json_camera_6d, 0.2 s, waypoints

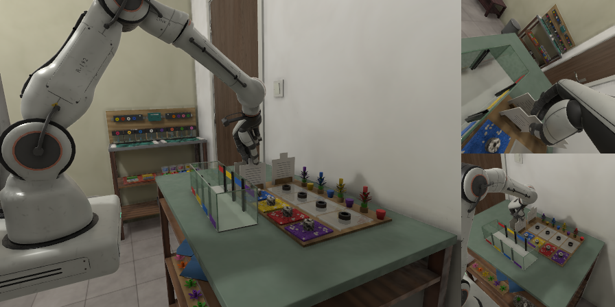R 86 22 994, 35 89 31, -39 -16 91, 15, tips 21 48 177, 34 85 178, 9 85 178, -14 57 94, -30 55 85. Base. Camera 353, -4 -98 -19
{"arm": {"position": [0.086, 0.022, 0.994], "rotation": [-0.855, 0.433, -0.286, -0.386, -0.163, 0.908], "gripper": 0.015, "thumb": [0.021, 0.048, 0.177], "index": [0.034, 0.085, 0.178], "middle": [0.009, 0.085, 0.178], "ring": [-0.014, 0.057, 0.094], "little": [-0.030, 0.055, 0.085]}, "base": [0.000, 0.000, 0.000]}

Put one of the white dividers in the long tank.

{"arm": {"position": [0.086, 0.022, 0.994], "rotation": [-0.857, 0.434, -0.278, -0.378, -0.165, 0.911], "gripper": 0.012, "thumb": [0.021, 0.051, 0.177], "index": [0.034, 0.082, 0.178], "middle": [0.009, 0.081, 0.178], "ring": [-0.014, 0.057, 0.094], "little": [-0.029, 0.055, 0.085]}, "base": [0.000, 0.000, 0.000]}
